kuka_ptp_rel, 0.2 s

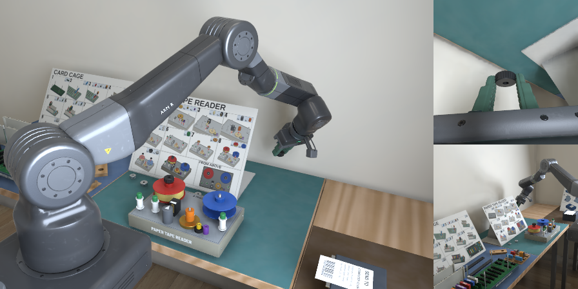R joints 25 73 38 39 65 87, 760 -239 864, 37 46 -81, -78 62 -1, 28. Torso joints 510. Base. Camera -298 -470 1389, 82 36 -43, 42 -91 4

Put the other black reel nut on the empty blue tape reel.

PTP_REL {A1 2.66, A2 -4.21, A3 6.76, A4 0.30, A5 1.85, A6 -7.10}
GRIP(0.2)
